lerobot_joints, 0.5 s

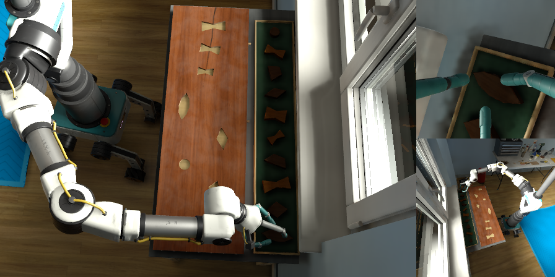R joints 110 53 -115 67 -93 41 24, 837 -411 66, 62 -5 -78, -78 6 -63, 47, tips 0 -31 199, 26 14 198, -26 15 198. Torso joints 226. Base. Camera 660 -573 1377, -6 30 -95, 98 22 0
{"j1.pos": 110.1, "j2.pos": 53.1, "j3.pos": -115.3, "j4.pos": 67.4, "j5.pos": -93.2, "j6.pos": 40.6, "j7.pos": 24.3, "grip.pos": 27, "thumb_x.pos": 0.0, "thumb_y.pos": -30.7, "thumb_z.pos": 198.7, "index_x.pos": 25.5, "index_y.pos": 14.3, "index_z.pos": 198.4, "middle_x.pos": -25.5, "middle_y.pos": 14.5, "middle_z.pos": 198.3, "t1.pos": 225.6, "forward.pos": 0.0, "left.pos": 0.0, "turn_left.pos": 0.0}

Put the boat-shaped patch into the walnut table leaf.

{"j1.pos": 109.4, "j2.pos": 52.7, "j3.pos": -115.1, "j4.pos": 66.4, "j5.pos": -92.8, "j6.pos": 40.0, "j7.pos": 23.8, "grip.pos": 31, "thumb_x.pos": 0.0, "thumb_y.pos": -33.8, "thumb_z.pos": 199.9, "index_x.pos": 29.0, "index_y.pos": 17.2, "index_z.pos": 199.5, "middle_x.pos": -29.0, "middle_y.pos": 16.6, "middle_z.pos": 199.7, "t1.pos": 225.6, "forward.pos": 0.0, "left.pos": 0.1, "turn_left.pos": 0.0}
